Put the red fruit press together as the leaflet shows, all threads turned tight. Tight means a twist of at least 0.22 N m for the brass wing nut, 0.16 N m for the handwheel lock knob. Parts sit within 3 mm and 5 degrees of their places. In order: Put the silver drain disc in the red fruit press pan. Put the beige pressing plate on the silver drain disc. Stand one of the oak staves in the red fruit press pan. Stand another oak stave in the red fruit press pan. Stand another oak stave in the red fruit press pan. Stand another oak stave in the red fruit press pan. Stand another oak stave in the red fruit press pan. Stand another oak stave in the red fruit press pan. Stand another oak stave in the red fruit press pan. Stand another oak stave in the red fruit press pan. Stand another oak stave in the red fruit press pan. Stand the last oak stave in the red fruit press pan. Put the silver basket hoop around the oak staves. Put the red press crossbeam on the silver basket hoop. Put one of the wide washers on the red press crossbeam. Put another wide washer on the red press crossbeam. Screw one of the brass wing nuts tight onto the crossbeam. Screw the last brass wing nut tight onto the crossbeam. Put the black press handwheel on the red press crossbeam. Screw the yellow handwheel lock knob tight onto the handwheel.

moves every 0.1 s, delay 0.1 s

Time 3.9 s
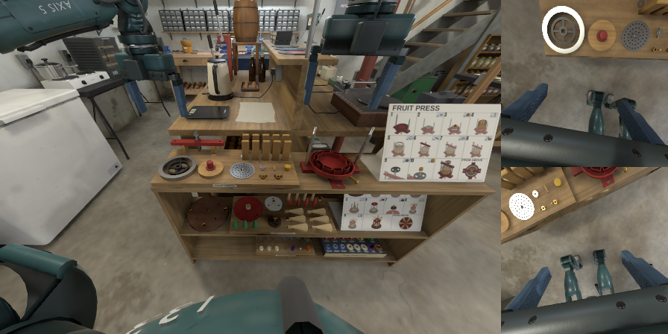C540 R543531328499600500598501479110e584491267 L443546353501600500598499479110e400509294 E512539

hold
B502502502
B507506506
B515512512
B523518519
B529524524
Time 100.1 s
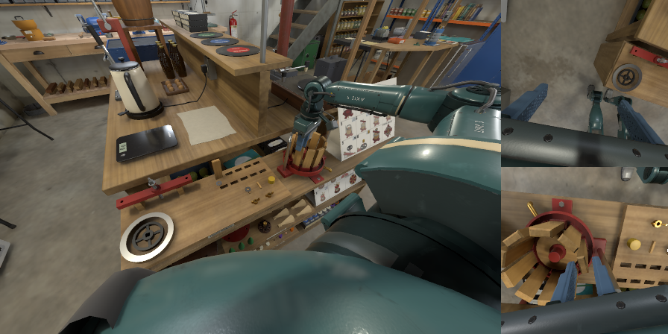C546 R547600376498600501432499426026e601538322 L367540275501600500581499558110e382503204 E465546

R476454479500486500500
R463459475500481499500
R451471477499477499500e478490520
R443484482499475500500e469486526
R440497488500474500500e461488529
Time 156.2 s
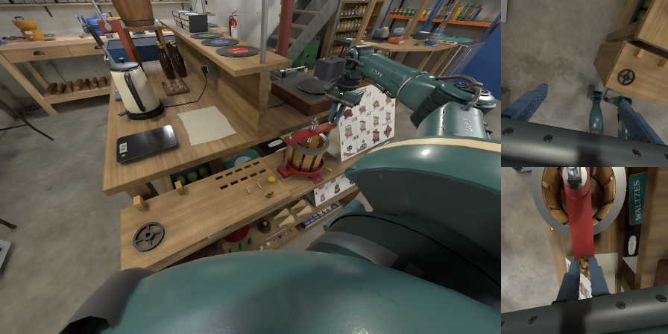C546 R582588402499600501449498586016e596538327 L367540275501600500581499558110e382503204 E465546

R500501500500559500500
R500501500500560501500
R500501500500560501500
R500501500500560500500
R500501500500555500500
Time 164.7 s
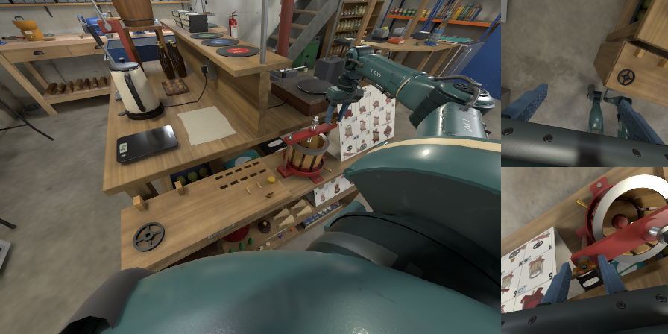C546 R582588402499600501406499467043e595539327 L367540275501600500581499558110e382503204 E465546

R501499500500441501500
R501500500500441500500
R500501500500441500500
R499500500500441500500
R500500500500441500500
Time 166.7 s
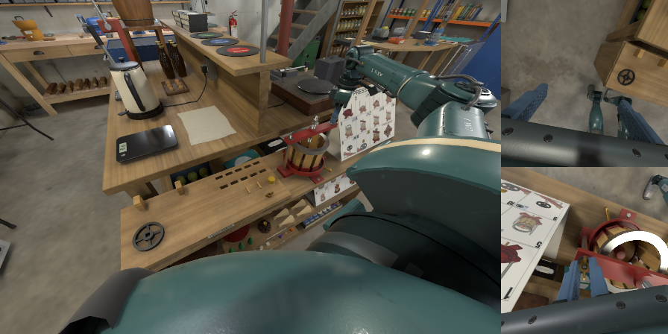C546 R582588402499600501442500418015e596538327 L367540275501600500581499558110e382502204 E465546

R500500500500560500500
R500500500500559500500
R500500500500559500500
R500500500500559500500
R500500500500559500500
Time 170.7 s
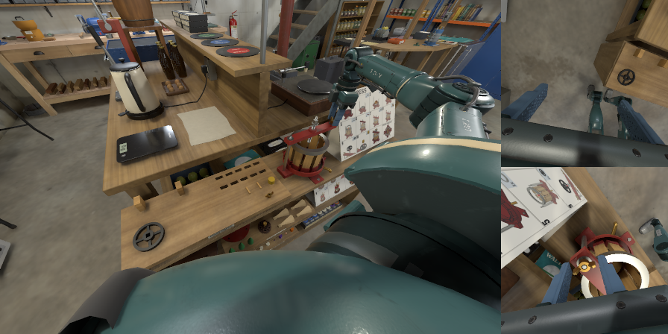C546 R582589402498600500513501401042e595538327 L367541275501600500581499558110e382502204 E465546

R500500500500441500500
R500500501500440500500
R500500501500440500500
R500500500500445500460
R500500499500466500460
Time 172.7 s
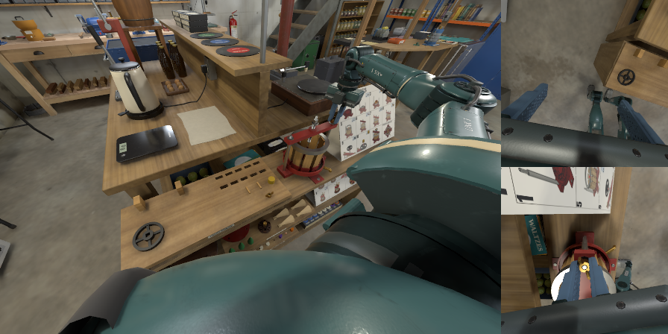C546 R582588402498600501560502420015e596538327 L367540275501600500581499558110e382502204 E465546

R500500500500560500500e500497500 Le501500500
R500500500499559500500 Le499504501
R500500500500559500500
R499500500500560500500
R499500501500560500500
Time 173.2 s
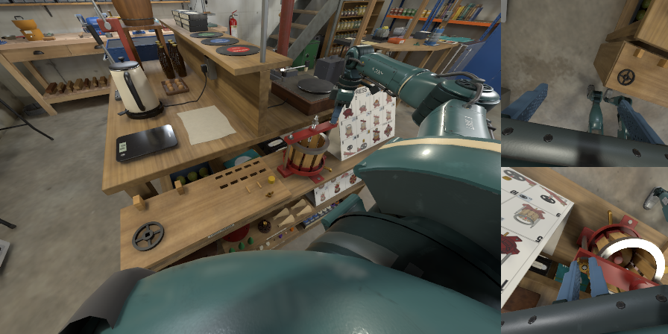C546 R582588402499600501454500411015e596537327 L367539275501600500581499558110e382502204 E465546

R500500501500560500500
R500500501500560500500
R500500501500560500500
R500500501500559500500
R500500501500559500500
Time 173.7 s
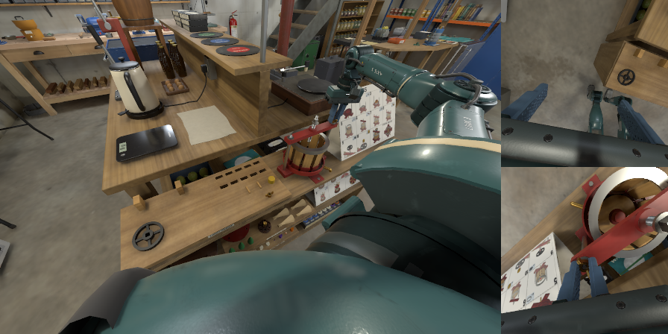C546 R582588402498600500400498504015e595538327 L367540275501600500581499558110e382502204 E465546

R500500501500560500500
R500500501500560499500
R500500501500560499500e502498499
R501500501500560500500
R501500501500559500500
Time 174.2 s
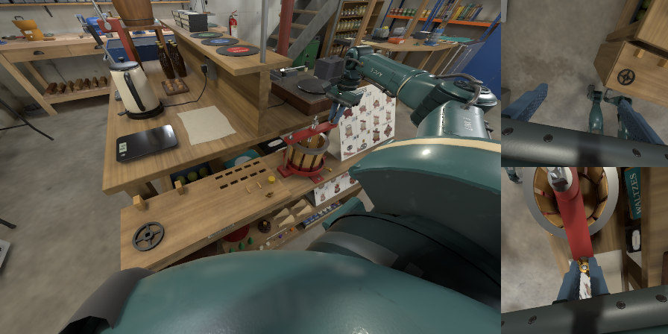C546 R582588402498600500460499592015e595538327 L367540275501600500581499558110e382503204 E465546

R501500501500559499500
R501500500500560499500
R501500500500560500500
R501500500500560500500
R500500500500556500500
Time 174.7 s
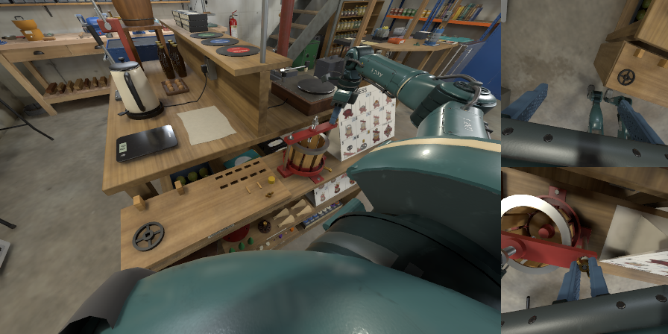C546 R582589402498600501565501576015e596538327 L367540275501600500581499558110e382503204 E465546

R500500500500535500500
hold
R500500500500502500500
hold
hold
R500500500500475500527
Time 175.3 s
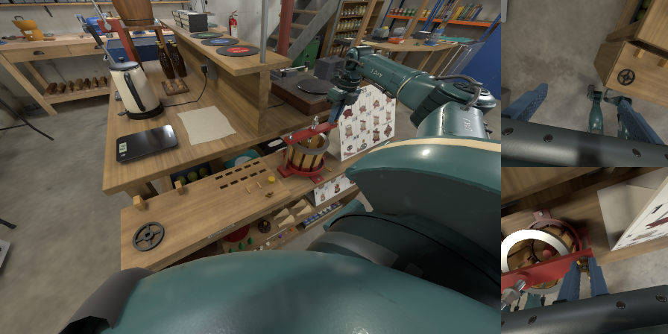C546 R582589402498600501591501542015e596539327 L367540275501600500581499558110e382503204 E465546

R500500500500450500500
R500500500500441500500
R500500500500441500500
R500500500500441500500
R500500500501440500500
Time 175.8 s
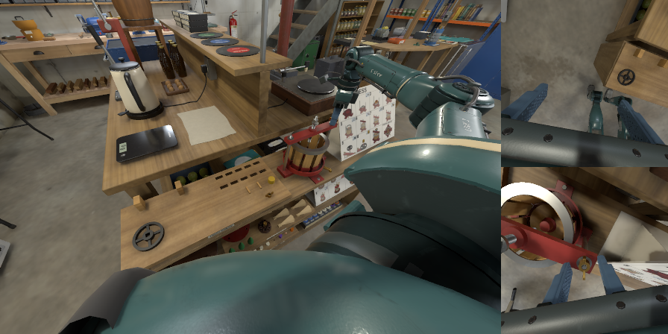C546 R582589402498600500532500595042e595539327 L367540275501600500581499558110e382503204 E465546

R500500500501440500500
R500500500500441500500
R500500500500441500500
R500500500500441500500
R500500500501441500500
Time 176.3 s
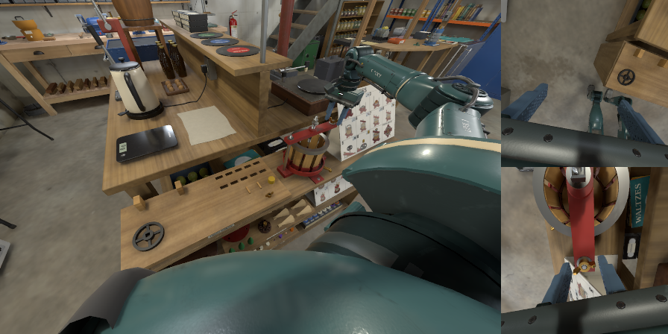C546 R582589402498600500428498570042e595539327 L367540275501600500581499558110e382503204 E465546

R500500500501441500500
R501500500500440500500
R501500500500440500500e500497501
R500500500500441500500
R500500500500441500500
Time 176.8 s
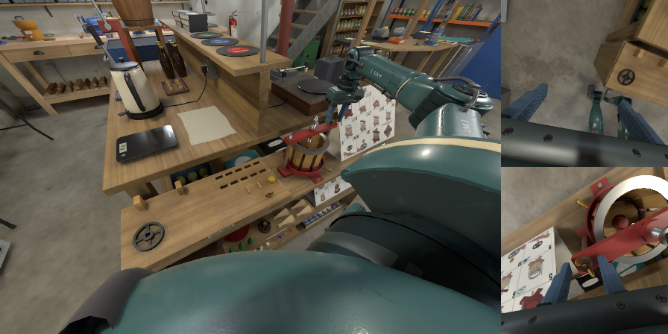C546 R582589402498600501406498466042e595539327 L367540275501600500581499558110e382502204 E465546

R499500500500441500500
R500500500500441500500
R500500500500440500500
R500500500500441500500
R500500500500441500500
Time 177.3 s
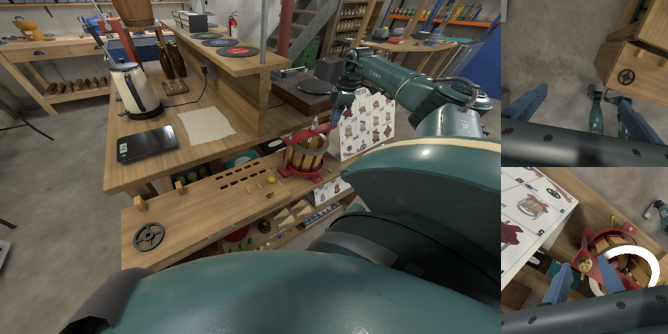C546 R582589402499600500489500401042e595540327 L367541275501600500581499558110e382503204 E465546

R500500500500441500500
R500500500500440500500
R500500500500440500500
R500500500500441500500
R500500500500445500460
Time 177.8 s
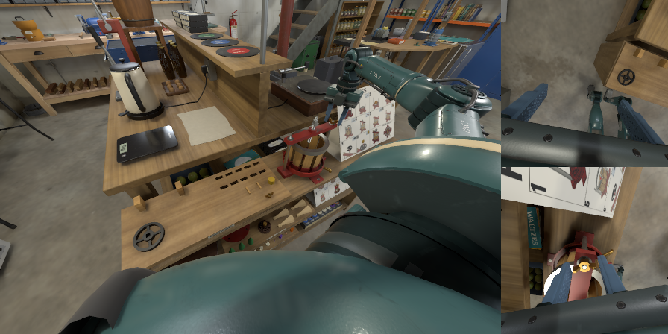C546 R582589402499600501585501447042e595540327 L367541275501600500581499558110e382503204 E465546

R500500500500466500460
R500500500500488500463
hold
hold
hold
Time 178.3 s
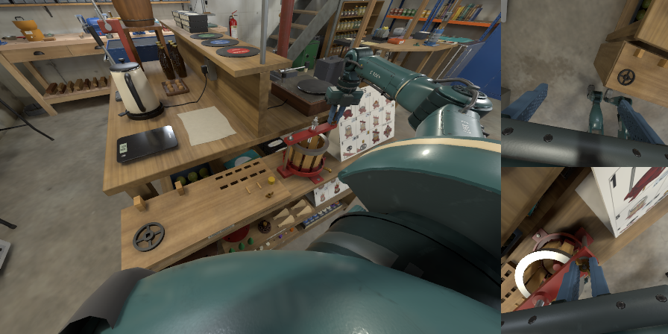C546 R582589402499600501600501497016e596540327 L367541275501600500581499558110e382503204 E465546

R500500500500504500500
R500500500500524500500
R500500500500546500500e500497500 Le501500500
R500500500500556500500
R500500500500558500500
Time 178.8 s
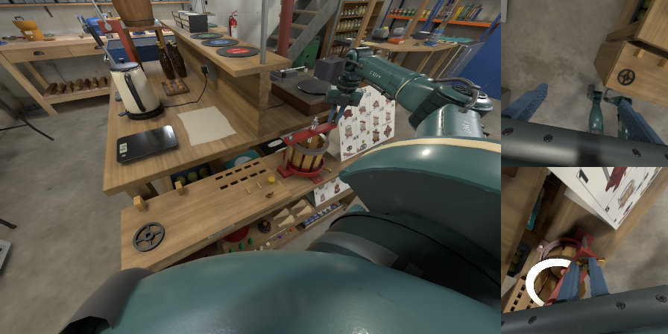C546 R582589402499600501593502463015e596539327 L367541275501600500581499558110e382503204 E465546

R500500500500558500500
R500500500500558500500
R500500500500558500500
R500500500500558500500
R500500500500558500500
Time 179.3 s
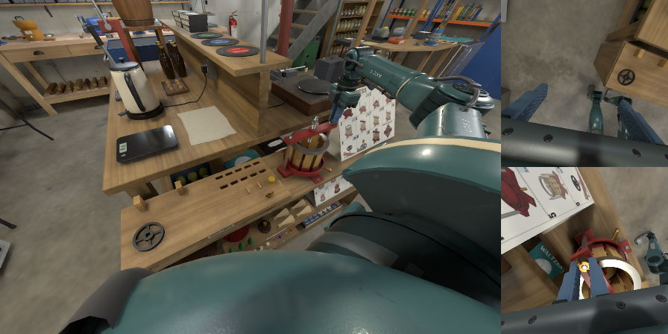C546 R582589402499600501510501400015e595539327 L367540275501600500581499558110e382502204 E465546

R500500500500558500500
R500500500500557500500
R500500500500558500500
R500500500500558500500
R500500500500557500500e501497500
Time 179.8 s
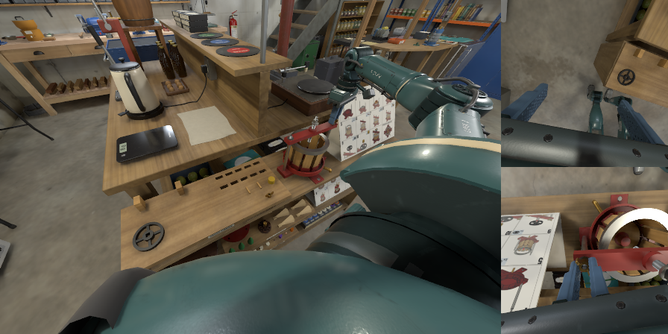C546 R582589402499600501416499445015e595540327 L367540275501600500581499558110e382502204 E465546

R500500500500551500500
R500500500500544500500
R500500500500541500500
R500500500500541500500
R500500500500541500500
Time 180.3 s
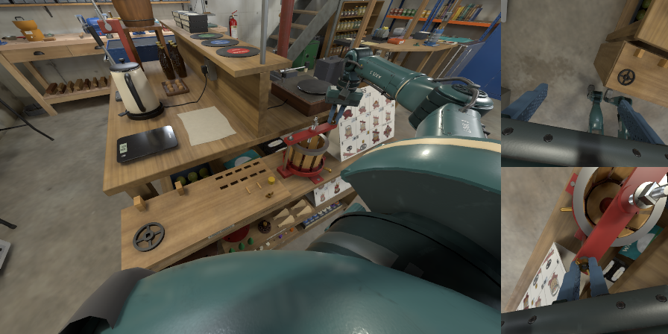C546 R582590402498600501406498533015e595540327 L367541275501600500581499558110e382503204 E465546

R500500500500541500500
R500500500500541500500
R500500500500492500500
R500500500500475500500
hold
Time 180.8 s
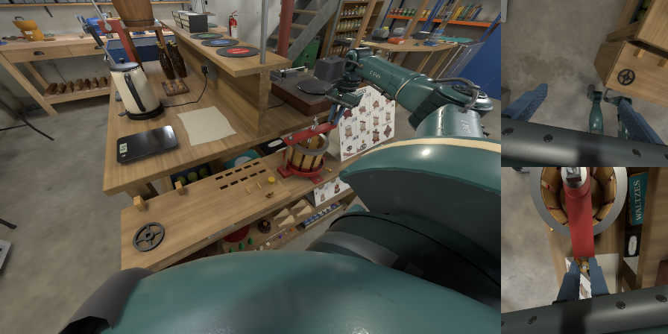C546 R582590402498600501432498573015e595540327 L367541275501600500581499558110e382503204 E465546

hold
hold
R500500500500498500515
hold
R500500500500499500500
hold
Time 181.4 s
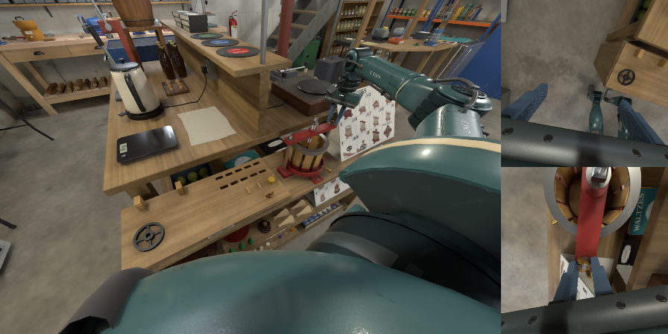C546 R582590402499600501425498566026e595540327 L367541275501600500581499558110e382503204 E465546

R500498500
R500488500
R499480499500499500500
R497481494500494500500
R494488487500487500500
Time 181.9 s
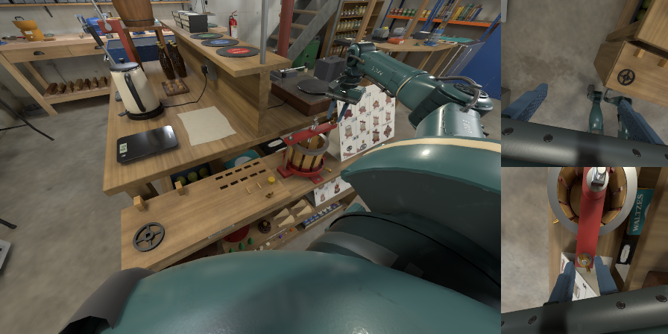C546 R582585401498600501424498565030e595539327 L367541275501600500581499558110e382503204 E465546

R489497476500477500500
R483506465500466500500
R476513456500456500500
R470518451499449500500
R465523450499446500500
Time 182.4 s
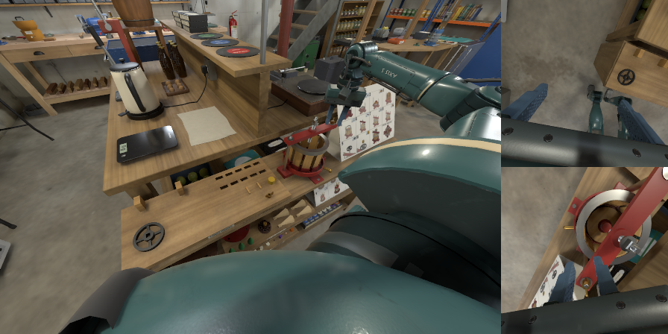C546 R574585386499600502402499519030e605537317 L367541275501600500581499558110e382503204 E465546

R461526452499445501500
R458529455499445501500
R455530458499445500500
R452531461499445500500
R450531464500446501500
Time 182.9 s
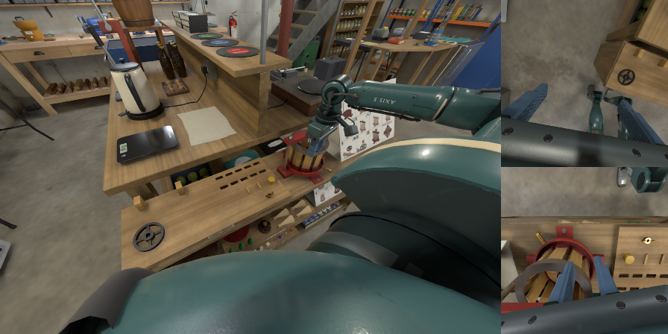C546 R553599361500600501433500426030e609535311 L367541275501600500581499558110e382503204 E465546

R448532468500446501500
R449531472499448500500
R454528478499454500500e471519530
R461525483500463501500e472514525
R473520490500475501500
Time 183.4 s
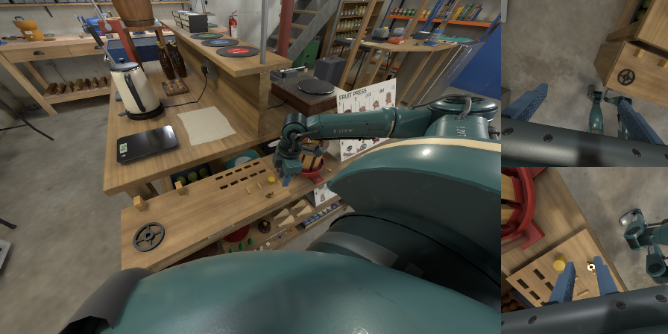C546 R526616344500600500525500403030e597544325 L367541275501600500581499558110e382503204 E465546

R485517494500485500500
R493509497500493500500
hold
hold
R500501501
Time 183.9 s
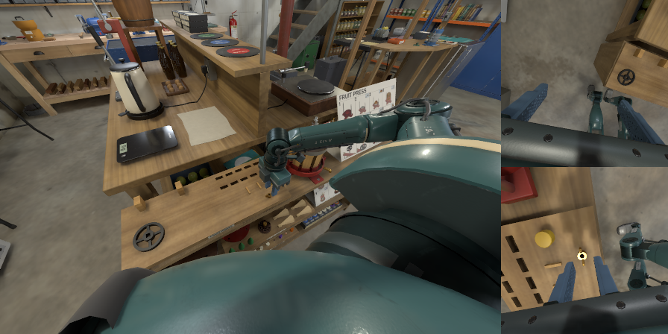C546 R518623341499600500550500413030e590548331 L367541275501600500581499558110e382503204 E465546

R499510503500502501500
R499519504500503501500
R499523502500503500500
R499521501
R500512500500500500500
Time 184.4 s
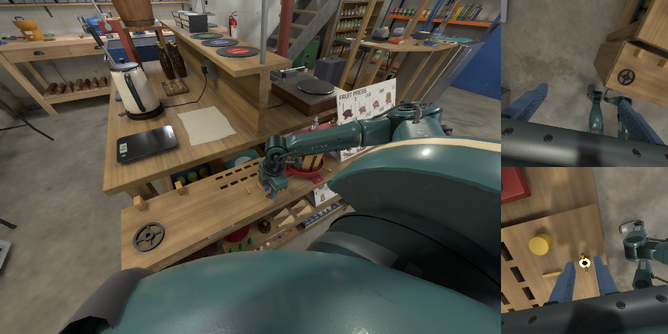C546 R518631342499600500547501412030e589550331 L367541275501600500581499558110e382503204 E465546

R500504500500500500470
R500500499500500500500
hold
hold
hold
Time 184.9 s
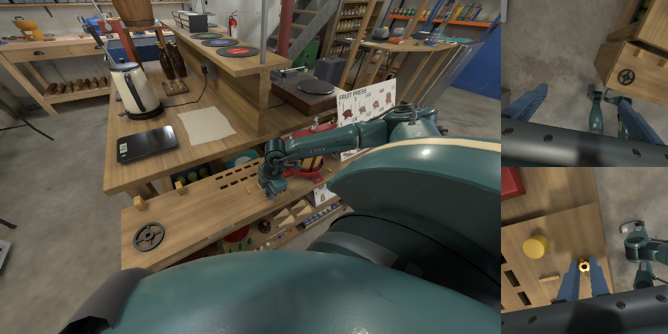C546 R517633342499600500547501412016e588552332 L367541275501600500581499558110e382503204 E465546

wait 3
R502486504500495500500
R504471508500489500500
R507459514500480500500
R511451520500471500500
R514446526500462500500
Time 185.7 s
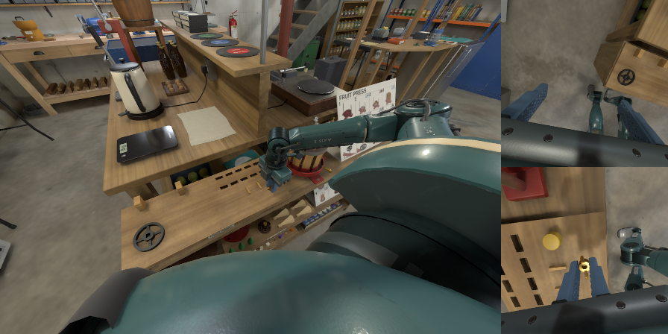C546 R519622346499600500561501421016e591547330 L367541275501600500581499558110e382503204 E465546

R517444530500456500500
R518445531500453499500
R517449532500452499500
R517458532500452500500
R517469531500453500500
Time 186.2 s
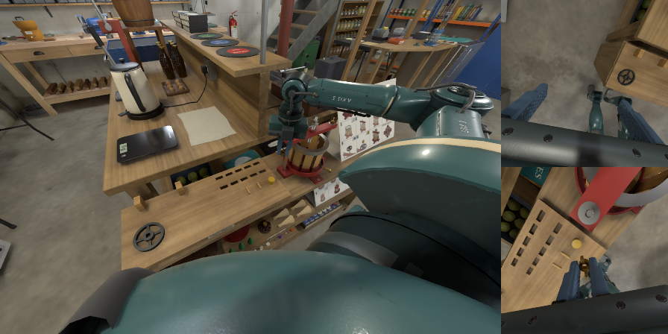C546 R528592361498600500599502490016e596540327 L367541275501600500581499558110e382503204 E465546

R515482527501458499500
R512493523501465499500
R508501516500476500500
R505506509500485500500
R502505504
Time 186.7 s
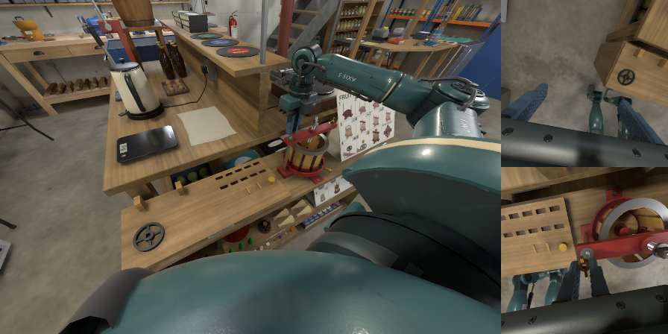C546 R535583375498600500583502556016e594539328 L367541275501600500581499558110e382503204 E465546

R501502502501498500500
hold
hold
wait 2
R500500499500498500500
R500501499500495500500
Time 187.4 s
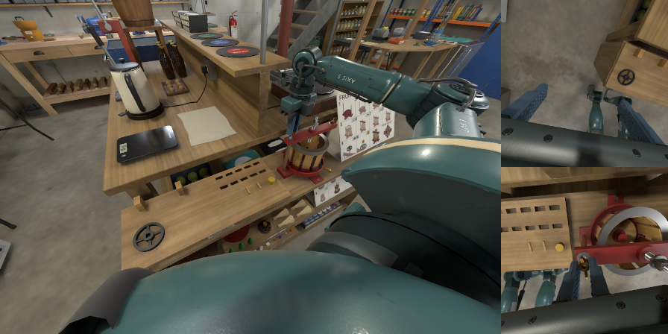C546 R536584376498600501579501561016e594539328 L367541275501600500581499558110e382503204 E465546

R500503500500494500500
R500505500
R500505500
R500505500
R500505500
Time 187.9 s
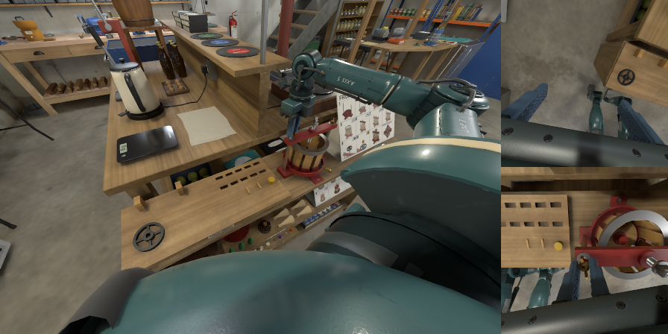C546 R536586376499600500575501566016e595540328 L367541275501600500581499558110e382503204 E465546

R500505500
R500504500500513500500
R500502500499537500500e501497501
R500501500500554500500
R500501500500559500500
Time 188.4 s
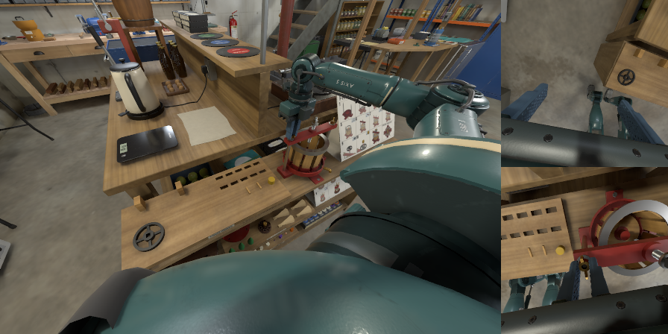C546 R536588376498600500589501545016e595539328 L367541275501600500581499558110e382503204 E465546

R500501500500560500500
R500501500500560500500
R500501500500559500500
R500501500500559500500
R500501500500560500500
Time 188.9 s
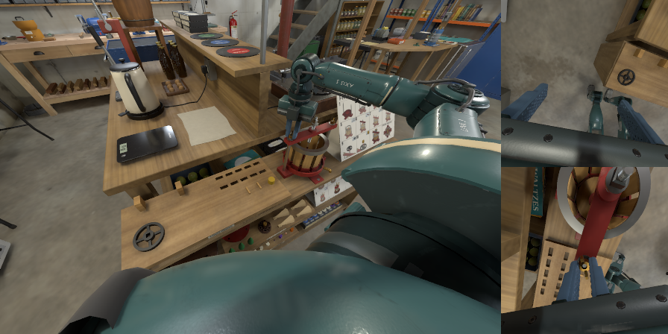C546 R536588376499600501580501440016e595540328 L367541275501600500581499558110e382503204 E465546

R500501500500560500500
R500501500500560500500e500498501
R500501500500560500500
R500501500500560501500
R500501500500559500500
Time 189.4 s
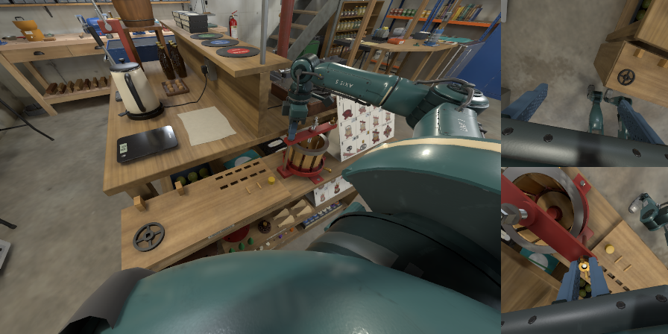C546 R536588376499600500480500402016e595540328 L367541275501600500581499558110e382503204 E465546

R500501500500559500500
R500501500500560500500
R500501500500560500500
R500501500500560500500
R500501500500559500500e501497500
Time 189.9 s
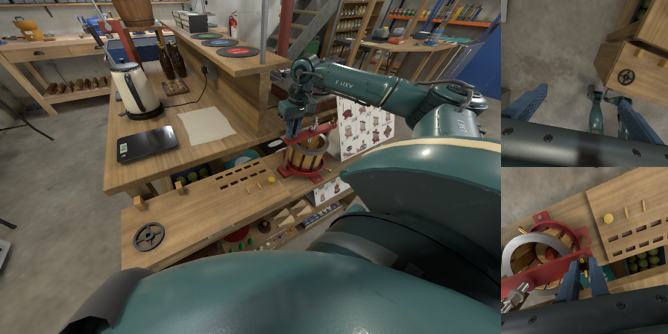C546 R536588376499600500403499476016e595540328 L367541275501600500581499558110e382503204 E465546

R500501500500559500500
R500501500500560500500
R500501500500560500500
R500501500500560500500
R500501500500560500500
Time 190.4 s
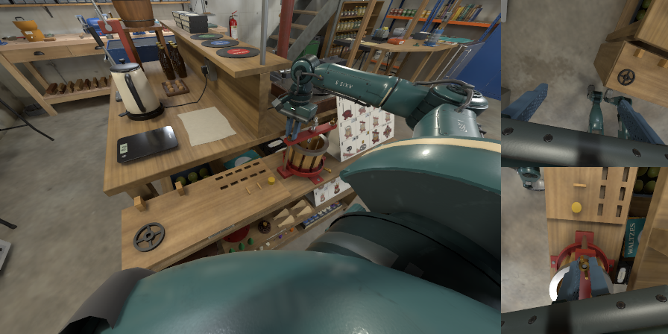C546 R536589376499600500436499577016e595540328 L367541275501600500581499558110e382503204 E465546

R501501500500559500500
R501501500500559500500
R500501500500546500500
R500501500500523500500
hold
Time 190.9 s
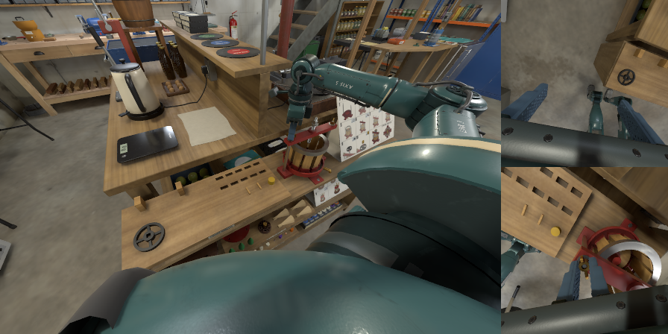C546 R536589376499600500534500594016e595541328 L367541275501600500581499558110e382503204 E465546

hold
R500500500500475500526
R500500500500450500500e501497500
R500500501500441500500
R500499501500440500500
